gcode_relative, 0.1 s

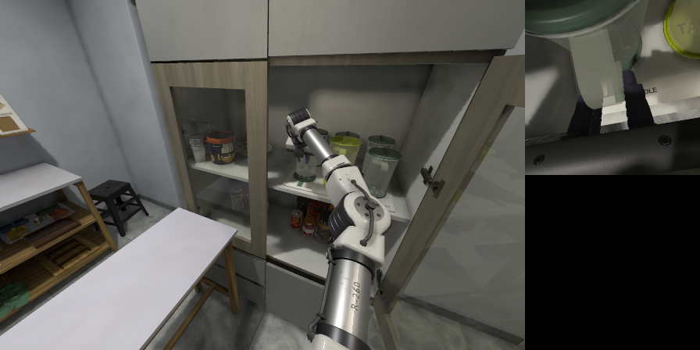R 1010 38 1146, 54 -11 -83, -21 -98 -1, 22. Base. Head 14 29. Camera 258 23 1472, 85 22 -48, 25 -97 0

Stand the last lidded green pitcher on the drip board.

G91 G1 X0.0 Y0.1 Z-4.2 A0.1 B-0.3 C-0.1 S0.0
